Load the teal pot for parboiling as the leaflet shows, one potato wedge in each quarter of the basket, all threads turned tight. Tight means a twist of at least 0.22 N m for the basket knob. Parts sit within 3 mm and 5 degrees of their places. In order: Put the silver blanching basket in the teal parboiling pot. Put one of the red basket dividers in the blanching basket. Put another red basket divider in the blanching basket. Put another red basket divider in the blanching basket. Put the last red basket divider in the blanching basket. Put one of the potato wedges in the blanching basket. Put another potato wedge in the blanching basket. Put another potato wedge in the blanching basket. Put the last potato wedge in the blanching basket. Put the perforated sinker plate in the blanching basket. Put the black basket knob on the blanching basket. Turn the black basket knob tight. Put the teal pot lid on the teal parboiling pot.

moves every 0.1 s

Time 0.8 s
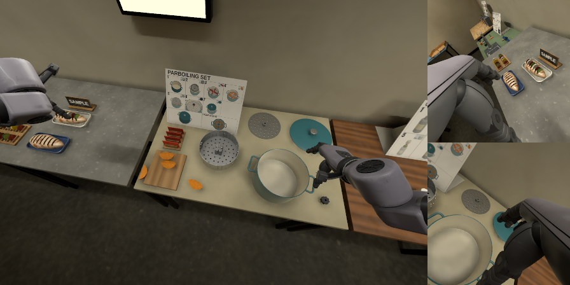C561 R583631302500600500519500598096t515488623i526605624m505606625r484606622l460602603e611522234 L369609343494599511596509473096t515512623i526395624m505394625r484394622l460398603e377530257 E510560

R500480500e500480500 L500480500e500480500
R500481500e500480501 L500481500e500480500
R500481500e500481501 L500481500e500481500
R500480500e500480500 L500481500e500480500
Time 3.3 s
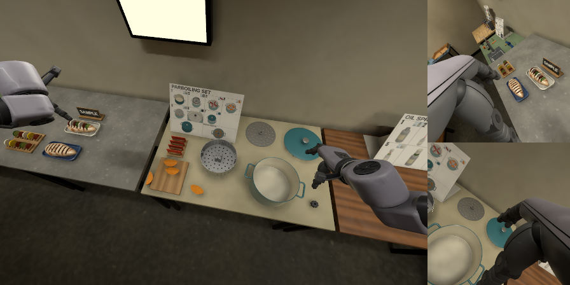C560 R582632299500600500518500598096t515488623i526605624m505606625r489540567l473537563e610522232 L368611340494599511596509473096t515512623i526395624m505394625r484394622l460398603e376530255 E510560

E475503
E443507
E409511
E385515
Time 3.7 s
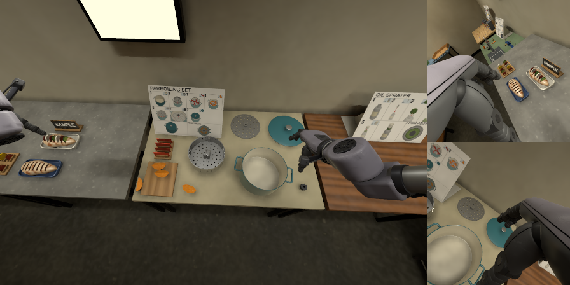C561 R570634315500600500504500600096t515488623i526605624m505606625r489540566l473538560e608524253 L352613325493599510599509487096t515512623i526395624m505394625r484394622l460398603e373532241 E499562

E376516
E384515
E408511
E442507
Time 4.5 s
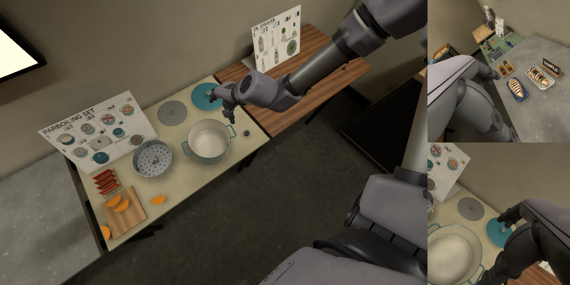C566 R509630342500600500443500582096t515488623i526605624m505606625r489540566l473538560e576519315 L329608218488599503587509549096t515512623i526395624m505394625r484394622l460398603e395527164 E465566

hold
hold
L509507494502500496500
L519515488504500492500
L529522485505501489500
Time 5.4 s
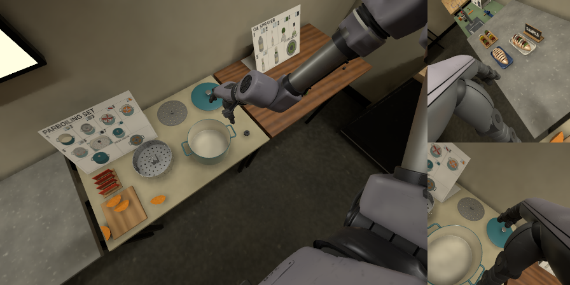C566 R509630342500600500443500582096t515488623i526605624m505606625r489540566l473538560e576519315 L353621216517597519588477541096t515512623i526395624m505394625r484394622l460398603e395555140 E465566

L543510522509511490500
L541505526509512492500e504545495
L541501528510512492500e501517499
L538496529510512493500e498473501
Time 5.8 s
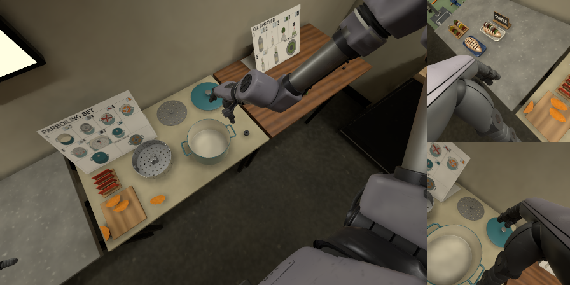C566 R509629342500600500443500582096t515488623i526605624m505606625r489540566l473538560e576519315 L371622227532591527590462521096t515512623i526395624m505394625r484394622l460398603e396571137 E465566

L534492528509512495500e497449504
L528493523507510496500e498455507
L519495516506506497500e499472508
L510497509e500485504
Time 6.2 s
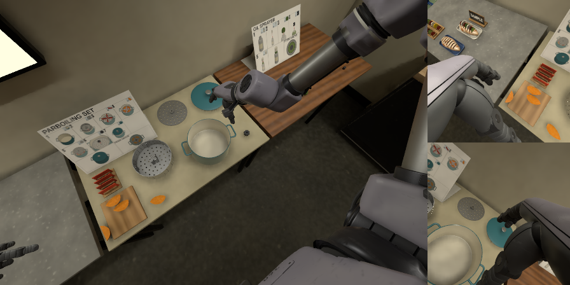C566 R508629342500600500443500582096t515488623i526605624m505606625r489540566l473538560e576519315 L383619236540586532590456506096t515512623i526395624m505394625r484394622l460398603e395554139 E465566

hold
hold
hold
hold
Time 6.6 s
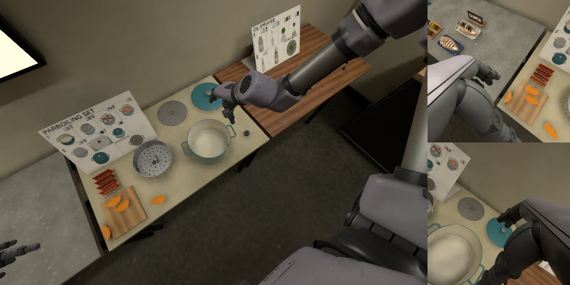C566 R509630342500600500443500582096t515488623i526605624m505606625r489540566l473538560e576519315 L383620236540586532590456506096t515512623i526395624m505394625r484394622l460398603e395553140 E465566

L500500500500501500500
hold
R501499500 L500500500500500500500
R501498502501499501500
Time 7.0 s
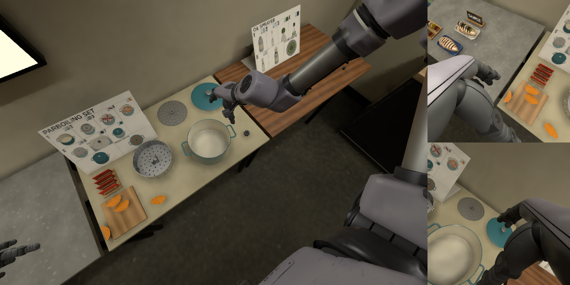C566 R509629342500600500443500582096t515488623i526605624m505606625r489540566l473538560e576519315 L383620236540586532590456505096t515512623i526395624m505394625r484394622l460398603e395553140 E465566

R502498503501498501500
R503497504501497501500
R504496505502496501500
R505495507503495502500
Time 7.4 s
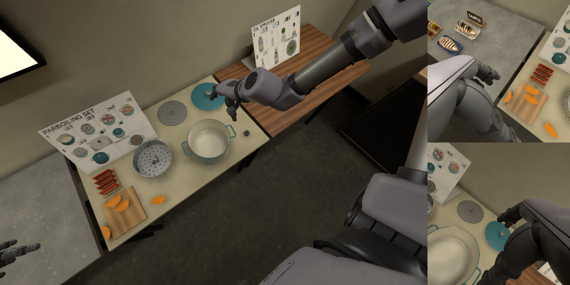C566 R510628344498600503439497579096t515488623i526605624m505606625r489540566l473538560e582521315 L383620236540586532590456505096t515512623i526395624m505394625r484394622l460398603e395553140 E465566

R507494508504494502500
R508494508504494503500
R508494509505494503500
R510494510506493503500
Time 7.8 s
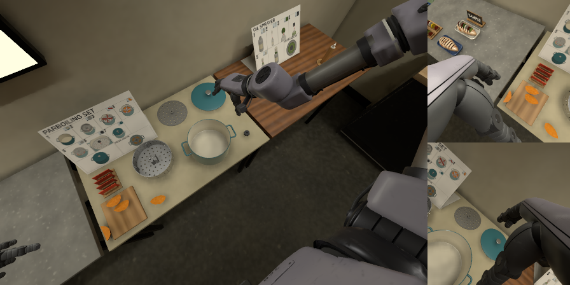C566 R513625348494599509432489572096t515488623i526605624m505606625r489540566l473538560e594527314 L383620236540586532590456505096t515512623i526395624m505394625r484394622l460398603e395553140 E465566

R511493511507492503500
R512493511508492503500
R513494511509492503500
R514495512510492504500
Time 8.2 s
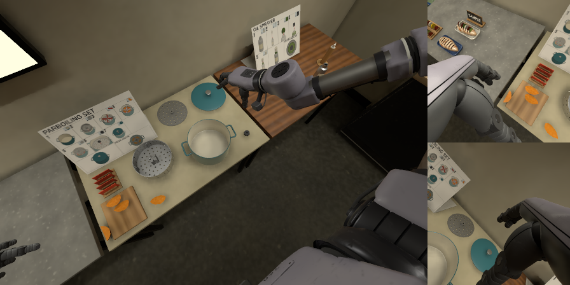C566 R518622354487597521424477561096t515488623i526605624m505606625r489540566l473538560e609538310 L383620236540586532590456505096t515512623i526395624m505394625r484394622l460398603e395553140 E465566

R514496511512493504500
R515497511513493503500
R516499510514494503500
R516500510515494502500
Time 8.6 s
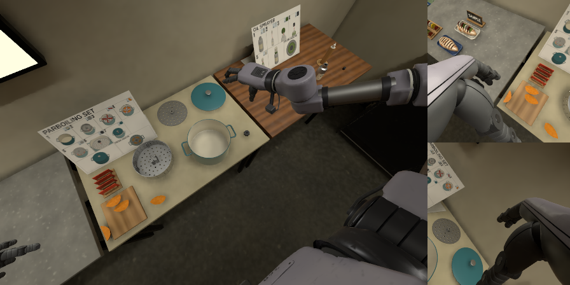C566 R525621359480590538420463547096t515488623i526605624m505606625r489540566l473538560e624556303 L383620236540586532590456505096t515512623i526395624m505394625r484394622l460398603e395553140 E465566

R515501508516495502500
R514503508516496501500
R512505506517496501500e513557473
R511506506517497500500e508561470
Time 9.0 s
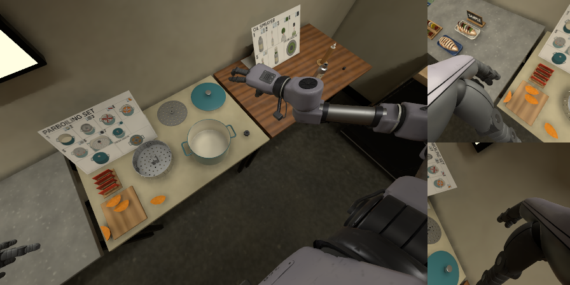C566 R530622363476578558418452531096t515488623i526605624m505606625r489540566l473538560e632579292 L383620236540586532590456505096t515512623i526395624m505394625r484394622l460398603e395553140 E465566

R510508505517500500500e501561468
R509509505516502500500e495559469
R508511504515503499500e488560468
R506513504513504499500
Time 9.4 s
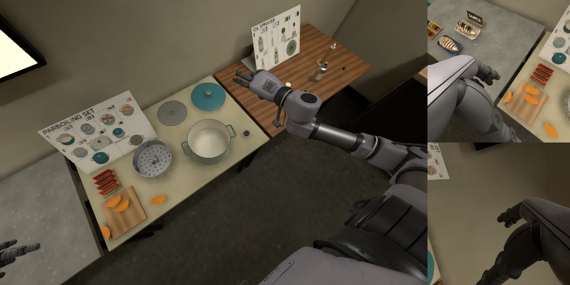C566 R534625365479563575418447522096t515488623i526605624m505606625r489540566l473538560e630605279 L383620236540586532590456505096t515512623i526395624m505394625r484394622l460398603e395553140 E465566

R504515504511506500500
R501517503509507500500
R498518501508508500500
R495519500506508500500
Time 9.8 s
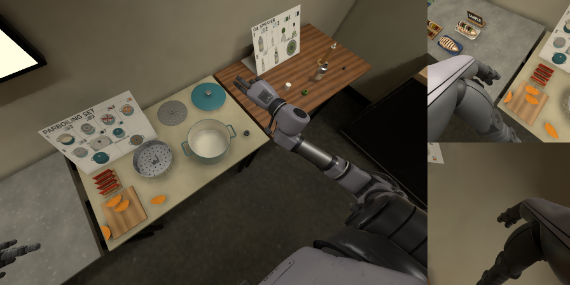C566 R535632367488553584420444524096t515488623i526605624m505606625r489540566l473538560e618627266 L383620236540586532590456505096t515512623i526395624m505394625r484394622l460398603e395553140 E465566

R493520500504508500500
R490521499501508501500
R487522498498508502500
R485525498494508504500
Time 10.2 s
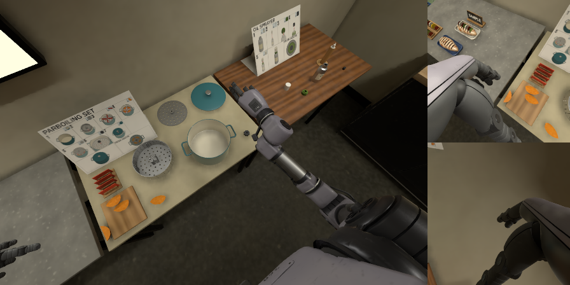C566 R530642366497553585425443533096t515488623i526605624m505606625r489540566l473538560e599643255 L383620236540586532590456505096t515512623i526395624m505394625r484394622l460398603e395553140 E465566

R483529497490507506500
R480531496487507508500
R476533494485507510500
R473534491483505511500
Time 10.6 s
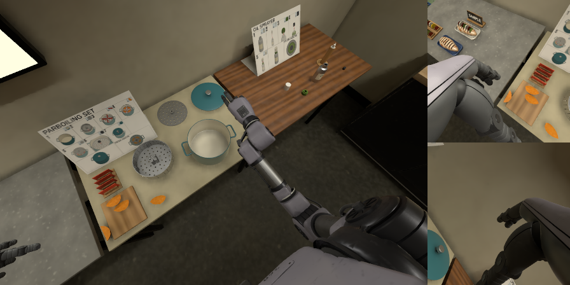C566 R520656364497568573437442552096t515488623i526605624m505606625r489540566l473538560e578650248 L383620236540586532590456505096t515512623i526395624m505394625r484394622l460398603e395553140 E465566

R471533488482504511500
R469529487482503511500
R467525486483501511500
R467522485484500510500
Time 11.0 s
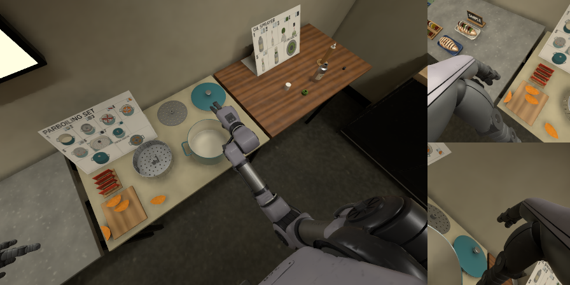C566 R506669357487583554448448568096t515488623i526605624m505606625r489540566l473538560e562651244 L383620236540586532590456505096t515512623i526395624m505394625r484394622l460398603e395553140 E465566

R470517485486500508500
R474513486488499507500
R479510488490499506500
R484507492493499504500
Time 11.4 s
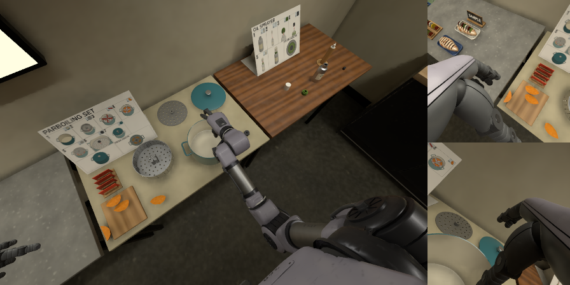C566 R495675351478589539452455575096t515488623i526605624m505606625r489540566l473538560e552651242 L383620236540586532590456505096t515512623i526395624m505394625r484394622l460398603e395553140 E465566

R489504495496499503500
R496501498498500501500
R500500499
hold
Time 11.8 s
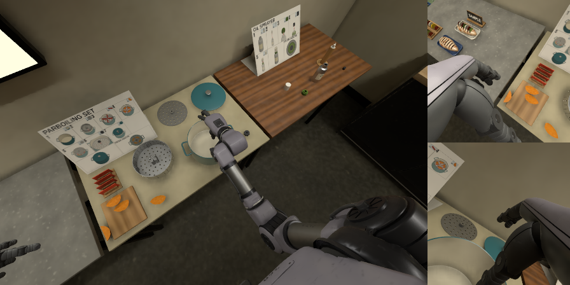C566 R493675350476590537453456576096t515488623i526605624m505606625r489540566l473538560e550651242 L383620236540586532590456505096t515512623i526395624m505394625r484394622l460398603e395553140 E465566

hold
B500501500
B501506500
B503516499
B506528498
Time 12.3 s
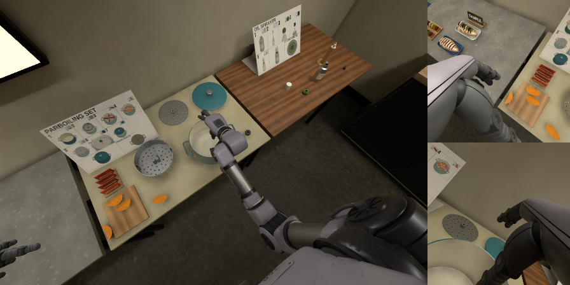C566 R494679351476590537452456576096t515488623i526605624m505606625r489540566l473538560e552654243 L383624236540586532590456505096t515512623i526395624m505394625r484394622l460398603e397556140 E465566

B508539498
B509548498
B510555497
B511560497
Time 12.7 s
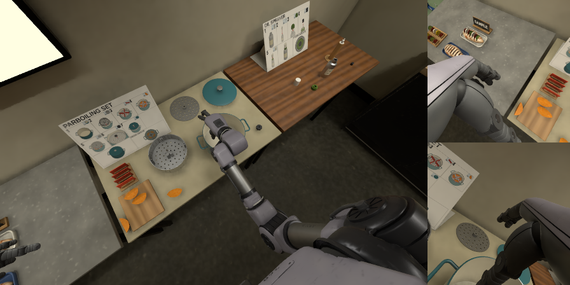C566 R489680348476590537452456576096t515488623i526605624m505606625r489540566l473538560e550655241 L379624233540586532590456506096t515512623i526395624m505394625r484394622l460398603e396557138 E465566

R499500500 B512564497
B513566496
B512563496
B512560497
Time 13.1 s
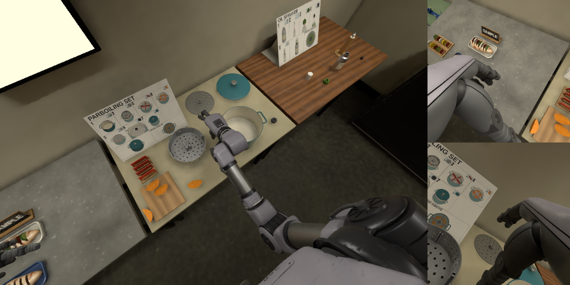C566 R489676346476590537452456576096t515488623i526605624m505606625r489540566l473538560e549651239 L379621232540586532590456505096t515512623i526395624m505394625r484394622l460398603e395554136 E465566

B511557497
B510551497
B508543498
B506534498
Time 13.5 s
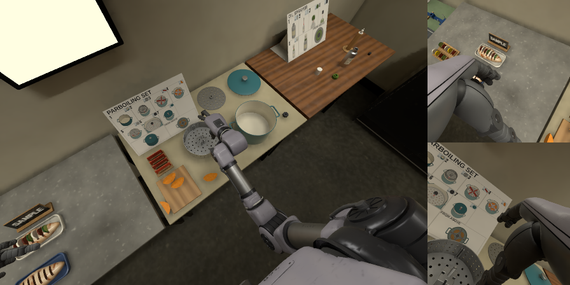C567 R491681349476590537452456576096t515488623i526605624m505606625r489540566l473538560e551656242 L381625234540586532590456506096t515512623i526395624m505394625r484394622l460398603e397558138 E465566

B504524499
B503513499
hold
hold
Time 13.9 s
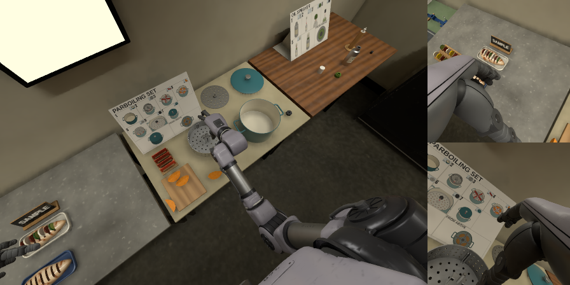C566 R492677349476590537452456576096t515488623i526605624m505606625r489540566l473538560e550652241 L383621234540586532590456506096t515512623i526395624m505394625r484394622l460398603e396554138 E465566

hold
hold
hold
R498509504495500497500t500503501i500497501m500497500
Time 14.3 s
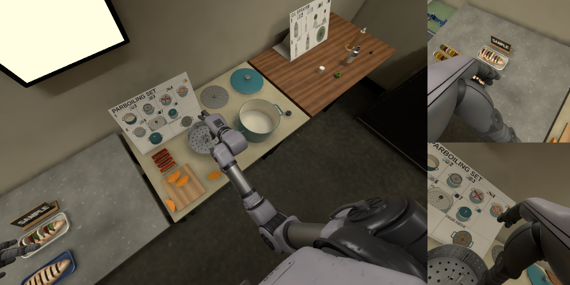C566 R492677349477590536452457576096t515488623i526605624m505606625r489540566l473538560e550652241 L383621234540586532590456506096t515512623i526395624m505394625r484394622l460398603e396554138 E465566

R495519508490500493500t500507501i499493501m500493500
R492527512485500490500t500509501i499491501m500490500
R491535514481500488500t500510500i499490500m500489500
R491539515481500487500t500510500i499491500m500489500
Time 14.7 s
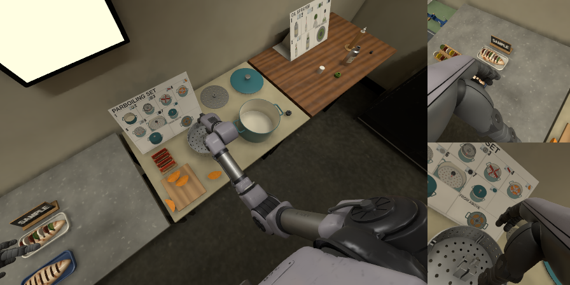C566 R489691354491599513447484583079t515499624i525593626m505594625r489540566l473538560e544650254 L382621234540586532590456506096t515512623i526395624m505394625r484394622l460398603e396554138 E465566

R492538513484500489500t500511500i499490500m500490500
R495533506489500493500t500507500i499491500m500494500
R499524502t500506500i500497500m500495500
R501513500499500499500t500504500i500497500m500496500
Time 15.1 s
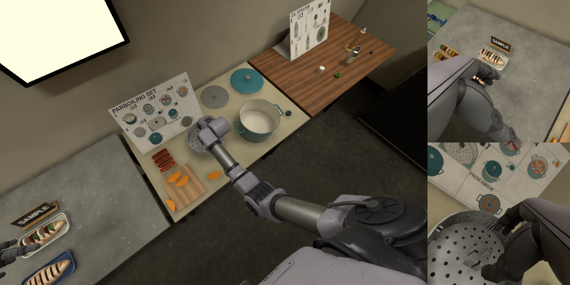C566 R488704356500600500446500584061t515509624i524584626m505585625r489540566l473538560e539646265 L383621234540586532590456506096t515512623i526395624m505394625r484394622l460398603e396554138 E465566

Rt500508500i500497500m500496500r500500499l500500499
Rt500501500i500500499m500499500r500500501l500499500
Rt500503500i500499500m500498500r500500501
R500502499t500498500m500499500
